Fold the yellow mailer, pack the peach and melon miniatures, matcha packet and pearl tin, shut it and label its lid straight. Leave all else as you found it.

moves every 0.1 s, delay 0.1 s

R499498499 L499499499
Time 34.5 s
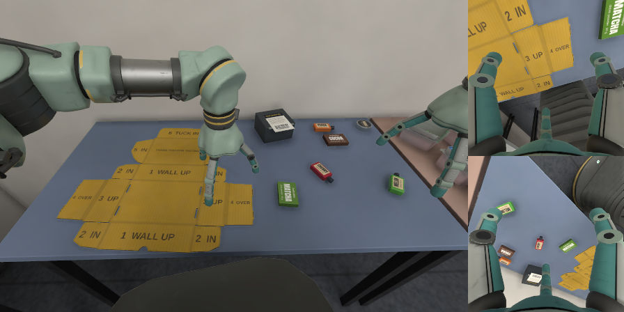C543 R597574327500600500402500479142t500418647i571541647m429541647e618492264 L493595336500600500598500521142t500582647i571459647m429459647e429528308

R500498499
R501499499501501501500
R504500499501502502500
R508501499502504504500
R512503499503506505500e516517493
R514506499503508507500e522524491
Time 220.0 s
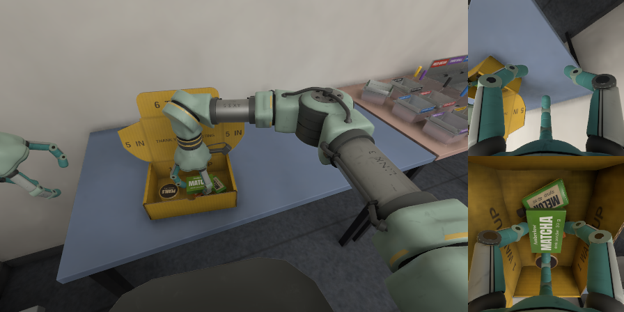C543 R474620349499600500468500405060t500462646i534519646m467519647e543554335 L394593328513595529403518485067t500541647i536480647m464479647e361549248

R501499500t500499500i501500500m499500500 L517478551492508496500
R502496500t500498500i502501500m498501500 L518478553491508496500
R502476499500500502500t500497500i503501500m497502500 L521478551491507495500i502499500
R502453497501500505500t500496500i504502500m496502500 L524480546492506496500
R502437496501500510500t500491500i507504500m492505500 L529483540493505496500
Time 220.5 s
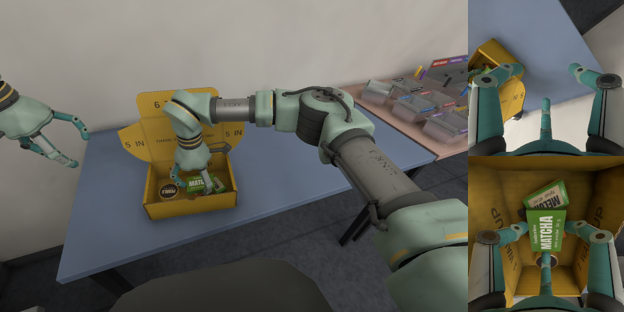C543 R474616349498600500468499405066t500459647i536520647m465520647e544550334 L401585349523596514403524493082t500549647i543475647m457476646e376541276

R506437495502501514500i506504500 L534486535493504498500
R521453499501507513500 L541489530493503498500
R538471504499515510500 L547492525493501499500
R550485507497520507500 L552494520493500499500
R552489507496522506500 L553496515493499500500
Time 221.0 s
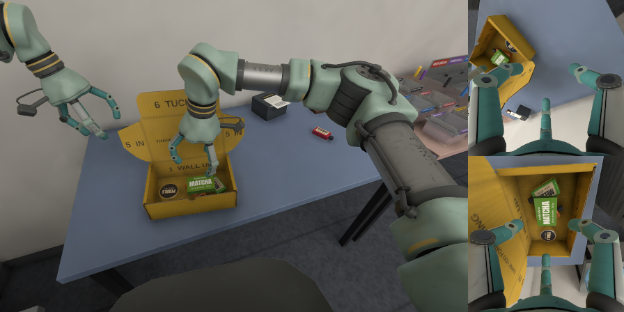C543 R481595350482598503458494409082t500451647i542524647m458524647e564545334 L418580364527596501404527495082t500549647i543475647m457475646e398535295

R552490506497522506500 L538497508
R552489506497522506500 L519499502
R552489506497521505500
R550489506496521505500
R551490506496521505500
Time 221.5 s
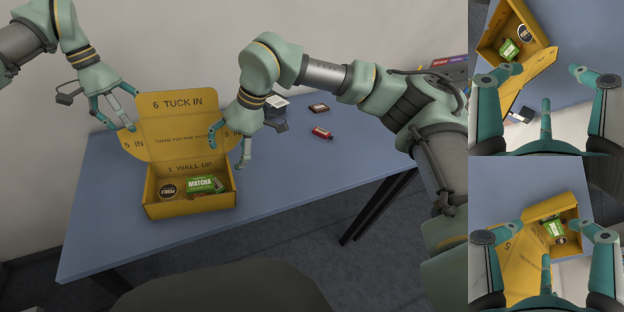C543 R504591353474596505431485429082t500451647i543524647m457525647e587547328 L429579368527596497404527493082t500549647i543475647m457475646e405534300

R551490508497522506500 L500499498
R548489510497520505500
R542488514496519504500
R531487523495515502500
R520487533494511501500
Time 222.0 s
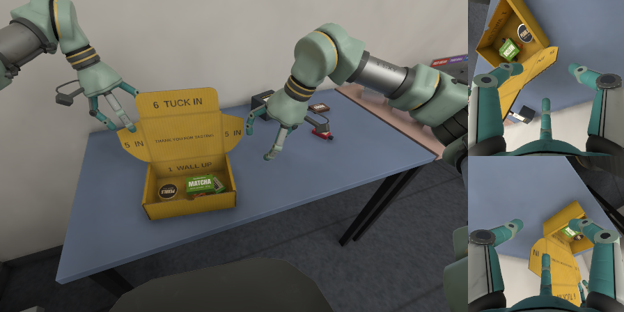C543 R524586359468594509414475455082t500451647i543524647m457525647e603548320 L429579368527596497404527493082t500549647i543475647m457475646e405534300

R505487543492506499500
R493487549491503497500
R480487547491501496500
R470489539492501496500
R458491525492501497500
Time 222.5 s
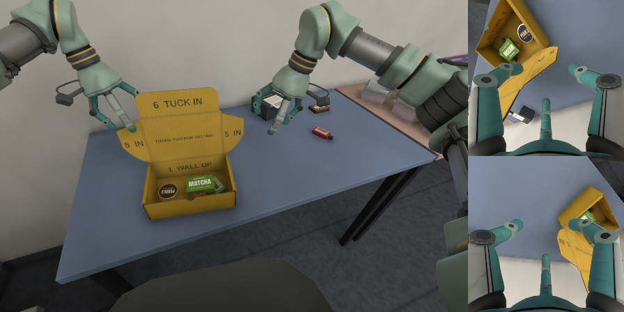C543 R524581378471596498410472465082t500451647i543524647m457525647e584540329 L429580368527596497404527493082t500549647i543475647m457475646e405534300

R449493512493501497500
R442495501493501497500
R441497495494501497500
R458498494496501498500
R479499495
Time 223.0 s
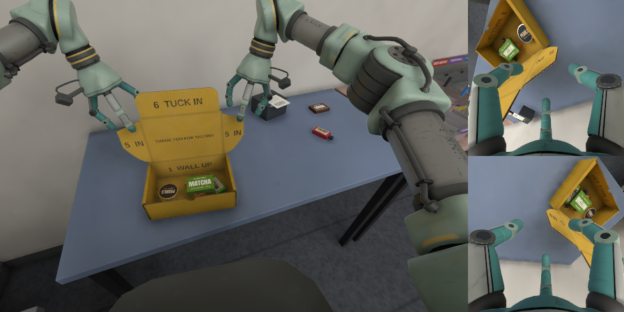C543 R501579382476596487409473470082t500451647i543524647m457525647e556536333 L429579368527596497404527493082t500549647i543475647m457475646e405534300

hold
hold
hold
hold
hold
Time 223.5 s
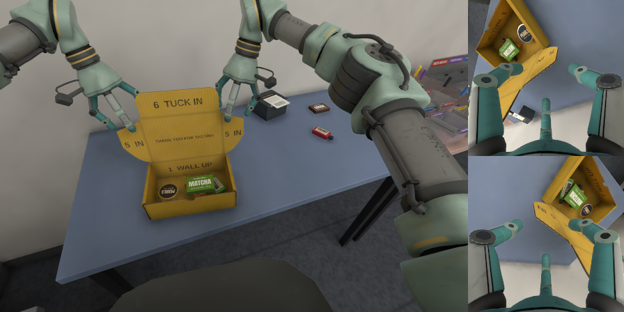C543 R498579381476596487408473470082t500451647i543524647m457525647e554536333 L429579368527596497404527493082t500549647i543475647m457475646e405534300

hold
R500499497 L500500497
hold
hold
hold
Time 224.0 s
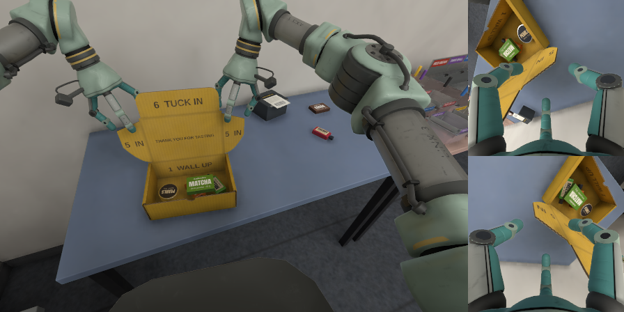C543 R498579381476596487408473470082t500451647i543524647m457525647e555536333 L429580367527596497404527493082t500549647i543475647m457475646e405535300

R495500498499508499500 L506499499499492500500
R490500497499516499500 L512498501498484501500
R486500496498522498500 L516498502498478501500
R486499496498523498500 L517498502498477502500
R485498496499523498500 L517498502498476502500
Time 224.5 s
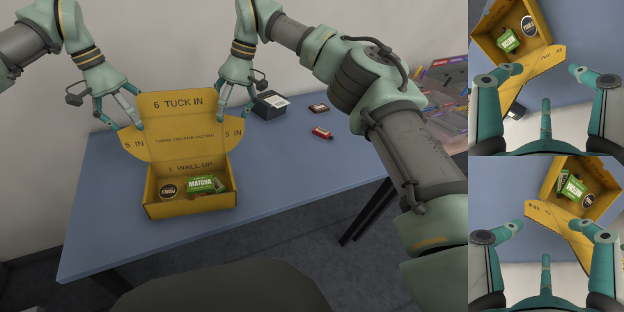C543 R494580381475596490404475492082t500451647i543524647m457525647e554537333 L433579369526596500408525471082t500549647i543475647m457475646e405535300

R486499496499523498500 L516498502498477501500
R491499494497523500500 L512498498497477499500
R498498492495523502500 L505499494496477496500
R503498491493523504500 L501499490495477495500
R503498490493522504500 L501498489495478494500
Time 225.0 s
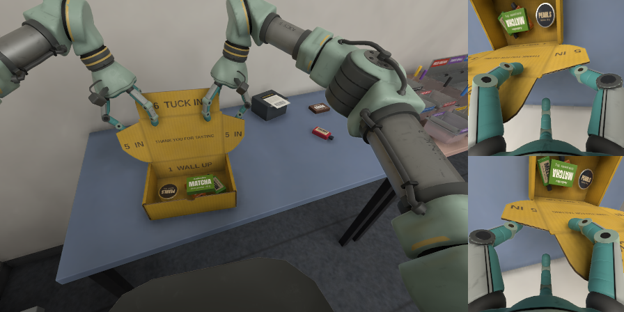C543 R491579379473596494407475527083t500450647i544523647m457525647e556539334 L437579368527596505424524439083t500550647i544477647m457475646e402537299

R500498490493520505500i499503500 L504498491495480493500
R497497490493519506500t500501500e507517502 L507497492496482492500i498497500
R495497490492518507500i498505500e507517501 L510497493496482491500
R493498491493516507500e503517502 L511497494496484491500i498496500
R489498492495510505500t500503500i499504500 L514498496497489494500t500497500i499496500
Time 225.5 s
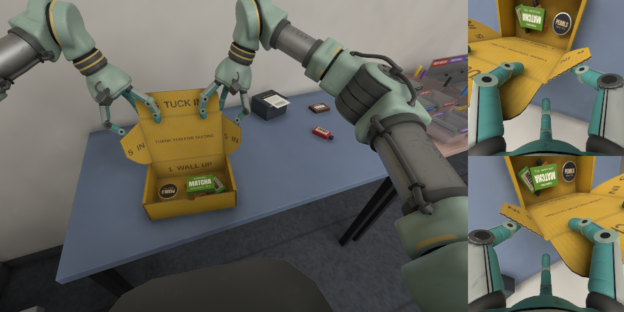C543 R490579375464593493421473555083t500449647i542524647m457525647e562545334 L440579366536593507447527419084t500552647i542476647m457475646e397541296

R486499493498503503500 L516499498499497496500t500496499
R487498492501493503500t500504500 L516498497502507497500
R491497491503485505500i501500500 L512497495504516496500i501501500
R495497490504479506500t500504500i501498500 L508496493506521496500t500496500
R497497490504477506500t500504500 L507496492506523496500
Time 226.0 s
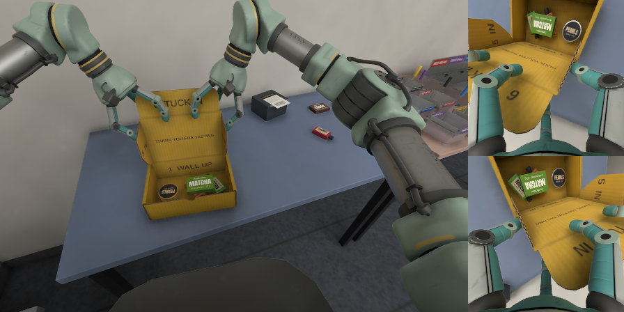C543 R485578372459591489417468546083t500450647i542526647m457525647e560546334 L445578364542591505441532426083t500550646i542474647m457475646e398543297

R497496490504477506500t500504500 L507496492506523496500
R497496490504477506500 L507496492506522496500t500496500
R498497490504479505500 L506497492506521497500
R499498489505481504500 L505497491506520498500
R499498489505482502500 L505498490505519500500
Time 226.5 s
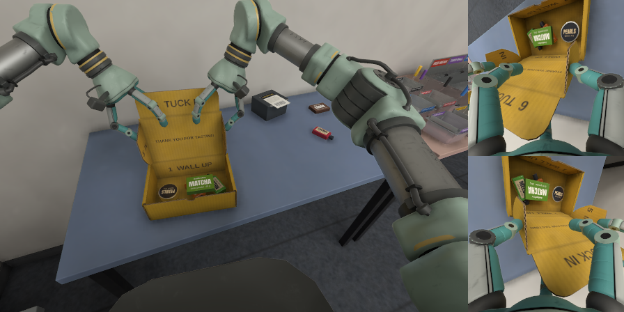C543 R484577368457588481410460515083t500451647i543525647m457525647e560546334 L447577361547588498422540452083t500550646i542475647m457475646e398542297

R500498489505482502500 L505498490505518500500
R500499489505482502500 L505498490506518500500
R500499489505482502500 L505499490506518500500
R500499489505482502500 L505499490506519500500
R500499488505482502500 L505499488506518500500
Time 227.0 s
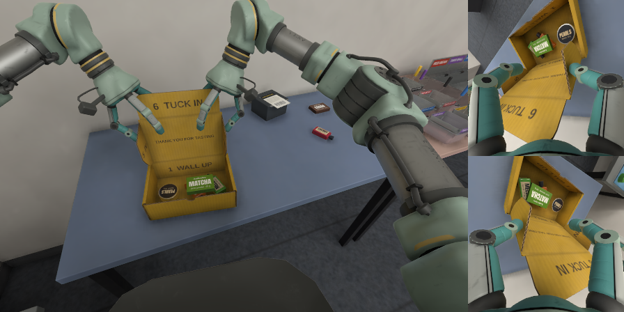C543 R485577364461589477411457487083t500451647i543525647m457525647e560544334 L449577357545589493412543478083t500550646i542475647m457475646e398541297

R504503481506483507500 L504502481508517496500
R507506474507485512500 L503506473510515491500
R509508472505488513500 L501508471510513489500
R508509476503490512500 L502509475508510490500t500497501
R506509481502491510500 L501509480505509492500m502499500
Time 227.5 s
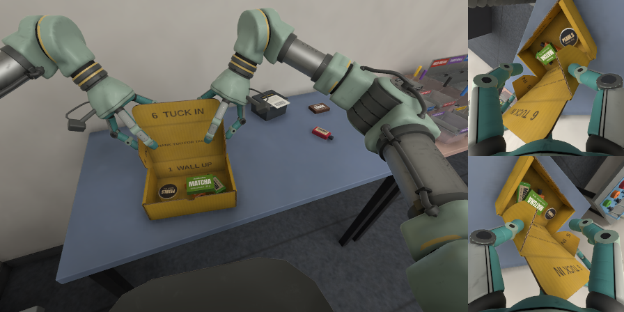C543 R487579355454585475422448465083t500452646i543525647m455524647e570552334 L450579348552585495415552502083t500548646i542475647m455475647e388548291

R506510483501492509500m503501500 L501509482504509492500
R506511483501492508500t500500501 L501510482504509493500t500500501m503500500
R506512483501491508500 L501512482505509493500t500501500
R506512483502491508500t500498501 L501513483505509493500t500502500m503501500
R506513484502490508500t500498500m503499499 L501513483505510494500t500503500
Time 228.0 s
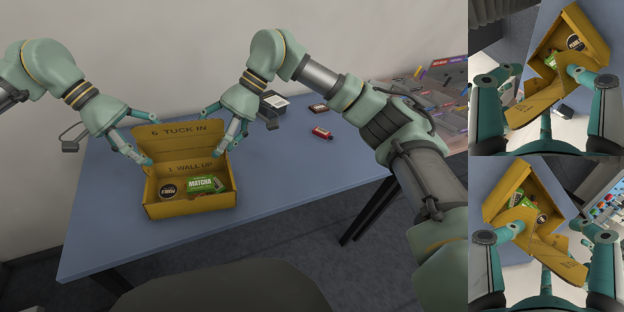C543 R490584348448580471434440455082t500453647i543525647m457526647e578560332 L450584340560580493422560516081t500546647i542475647m457475647e382555285

R506514485503490507500t500498500m501499500 L501513485505510495500t500503500
R505515486504490505500t500498500 L501514485506510496500t500503500m500501500
R505516486505490505500t500498500m499500500 L501516486506510497500m499500500
R504516487505490504500t500498500 L500516486506510498500t500502500m499500500
R504516488505489504500t500498500 L501516487506512498500t500502500
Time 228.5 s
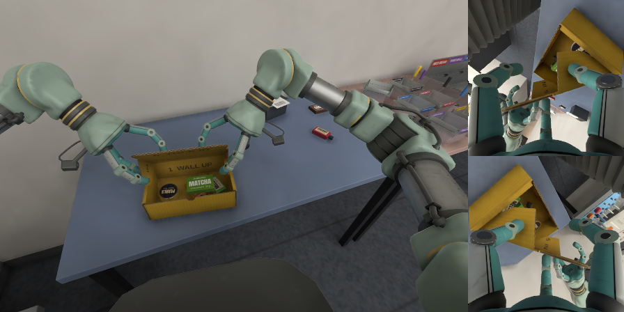C543 R492590342446577467447438442082t500451647i543525647m457525647e583567330 L450590334563577491428562532082t500549647i542475647m458475647e378561280

R504515490505488503500t500498500 L500515489506512499500
R505515490505488503500 L500515490506513499500
R505515491506488503500 L499515491507513500500
R504513494509490501500 L500513493508511503500
R502510496512492498500 L500509496511508506500
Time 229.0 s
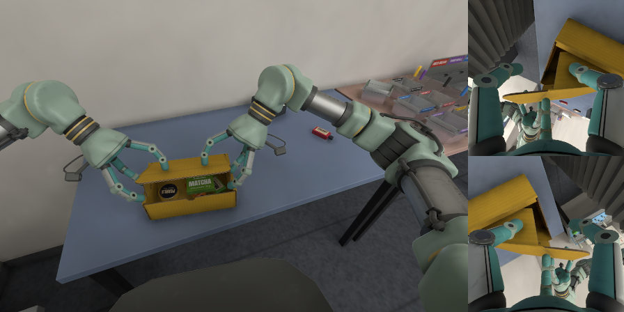C543 R495597338449579465460442429083t500450647i543525647m457525647e586569328 L449597329560579487436558550083t500550647i542475647m457475647e377564278

R501507498514494496500 L500507498512506508500
R500505499515495495500 L500506500513505509500
R501506499515495495500 L500506500513505510500
R501506499515495495500m501499500 L500506499513505511500
R501507499514492492500t500501500 L500506499510508513500t500499500
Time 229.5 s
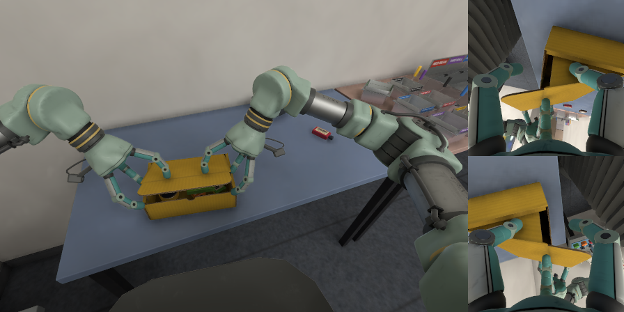C543 R495601338456588480464462415085t500449647i543525647m456526646e586566329 L449600329548588498434537565084t500550647i542475647m457475647e376561277

R501507499513490488500m502498501 L500506499507511516500
R500507499511488485500m502497501 L500507499505513518500
R501507500510488485500 L500507499505512517500
R501504500507491489500m503497500 L500504499503508512500
L500501499502504506500
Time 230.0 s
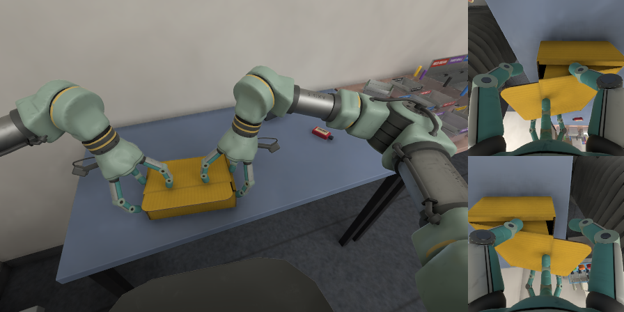C543 R496604339476597490474484405084t500450647i543525647m455525647e578557332 L448604329526597500439516578084t500550647i542475647m456475647e380555283

hold
Rm504498500
Lm501500500
R500500499 Lm502500500
hold
Rm504499499
Lm501500500
Rm504499499 L501499499
L502498500
Rm503500500 Lm500501500
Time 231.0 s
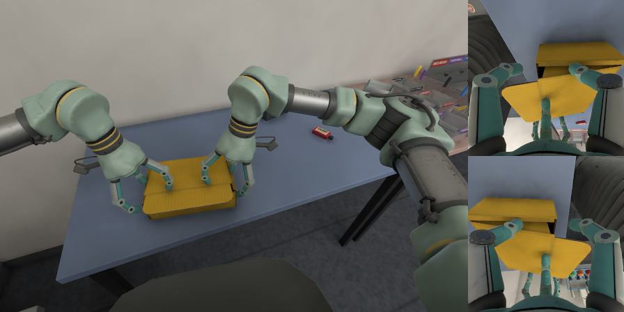C543 R496604339477597491474485405082t500450647i543525647m458524646e578557332 L448604329524597501440515579083t500550647i542475647m458475647e381554283

hold
Rm502500501
hold
Rm502501501
R502494501m501501500 L498494501
R504486507 L494486505
R505475509501500499500m500501500 L492475507500500501500
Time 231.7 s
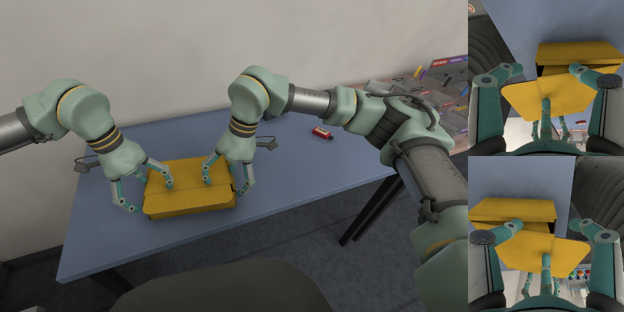C543 R496603339477597490474485405082t500450647i543525647m459525647e578556332 L448602330524597500440515579083t500550647i542475647m457476647e381553284

R505465507502500497500m498500500 L493465505500500503500
R504460502502500496500 L496460501500500505500
R504457499502500495500 L497458498500500506500
R503465499502500496500 L498466497500500505500
R502479499501500497500 L499479498
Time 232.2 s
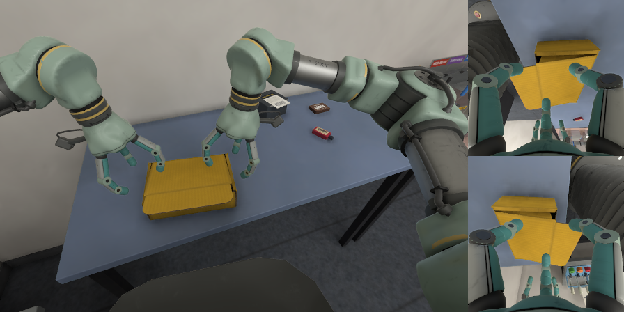C543 R498587342483598493474489404083t500450647i543525647m458524647e576543332 L445587331518598500439511579083t500550647i542475647m457476647e383541285

hold
hold
hold
hold
hold
R504503490504501496500t500496500i504502500m496502500 L508502520501507503500
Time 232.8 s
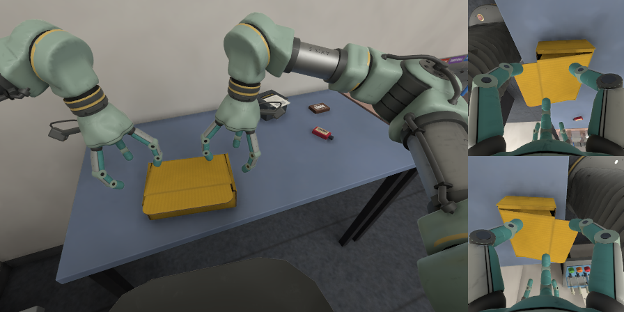C543 R498585342484598493473489404083t500450647i543525647m458524647e575541332 L445585331517598500439511579083t500550647i542475647m457476647e383539285

R508508481508503492500t500493500i506504500m493504500 L516506541501514505500
R511512473511504489500 L522509557502520507500
R513514472511505489500i504502500 L523510559502521508500
R511516468509503491500 L523510559503521508500
R509517466506502494500 L522511556503520508500
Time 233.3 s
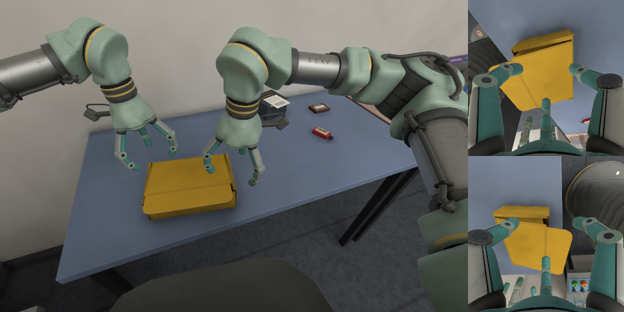C543 R502590333497600507468505405096t500444647i549528647m451528647e574538332 L451588351509600498458505591083t500550647i542475647m457476647e404536299

R506513474503501497500 L519517550503517506500
L515525541502514505500
L510538528502510504500m500499500
L506546516
L502538506501503501500
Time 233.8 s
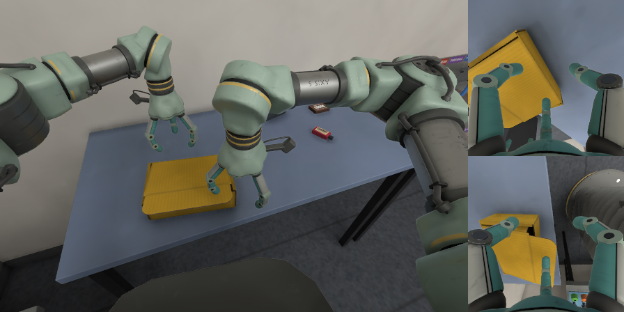C543 R505594326500599511467510406097t500444647i549528647m451528647e573540332 L458600370500600499480501598083t500550647i543475647m457476647e424542309

L500523501
L499510499
L500507498501500500500
hold
R499502498
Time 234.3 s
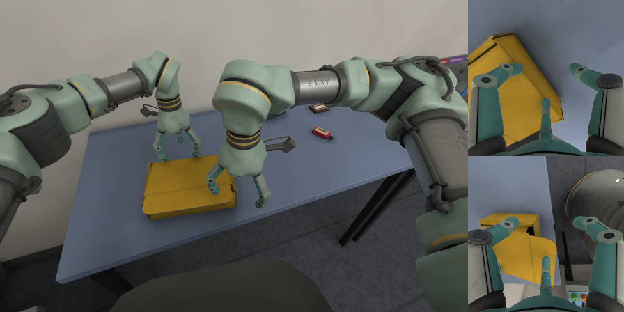C543 R505594326500599511467510406097t500444647i549528647m451528647e573540332 L458608372500600500481500598083t500550647i543475646m458475646e424545310

R500506496
R500511493 Lm499500501
R501518493 Li500500501
R501524494
R500529495
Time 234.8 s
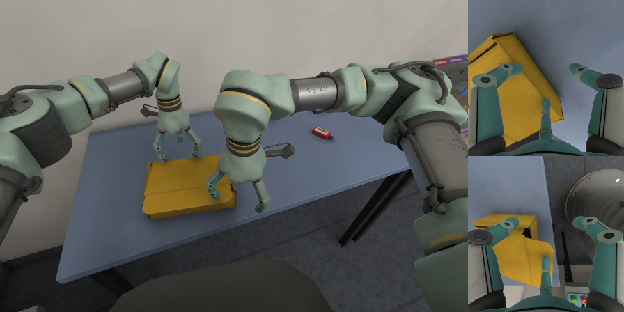C543 R505599324500599511467510406097t500443647i549528647m451528647e573544333 L458608372500600500481500598083t500550647i543475646m458475646e425546310

R500529496501500500500
R500526497505500499500 Lm498500501
R499522497510500499500
R499519497513500499500 Li500501501
R499519497513500499500
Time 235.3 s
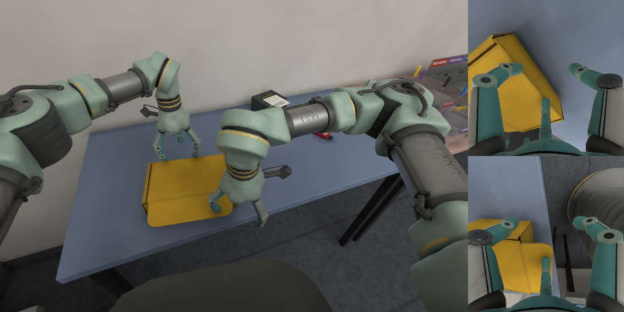C543 R505610323500598518467517407097t500443647i549528647m451527646e570550334 L458608372500600500481500598083t500550647i543475646m458475647e425546310

R500521499511500498500
R500522500508500497500m501504501
R500522502506500497500
R499520503505500498500
R499515508m500501501 Lm498499501
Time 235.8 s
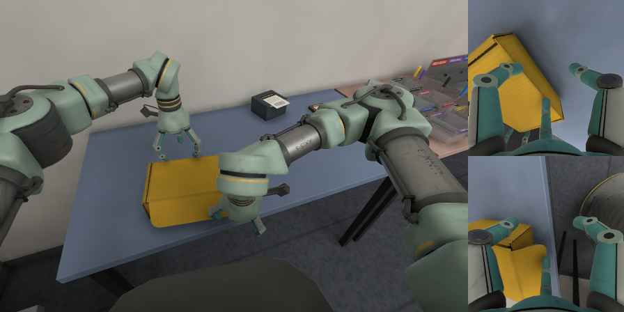C543 R505619323501595532468530410097t500443647i549528647m451530646e566554335 L458608372500600500481500598083t500550647i543475647m458476647e425546310

R498508514502501499500
R497500517m499498500
R497494516m499497500 Lm497499500
R497485514
R498477513m496492501
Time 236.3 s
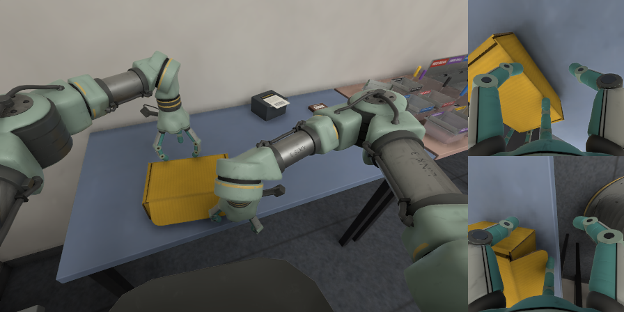C543 R504621328502594533469532411098t500443647i549528647m456538646e566554335 L458608372500600500481500598082t500550647i543476647m457476647e425546310

R497469511m493490501
R497465509m492489501 Li500496501m498495501
R497464509m491487501 Li501495501m498494501
R497467511m490487500 Li502494500m497493501
R496475518m491489500 Li501493500m498493501
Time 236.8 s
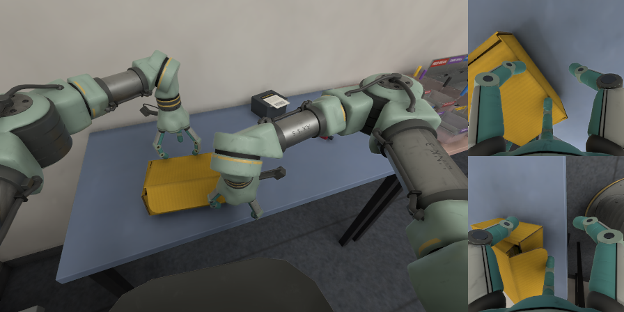C543 R503609332502594534469533411097t500443647i549528647m455533647e568545334 L458607372500600500481500598081t500550647i543479647m457479646e425545310

R495484524m491490499 Li501493500m498492501
R495490526m492490499 Li501493501
R495492524m493492499 Lm498494502
R497494515m494495499 L500507497i501496501
R499495504m495496499
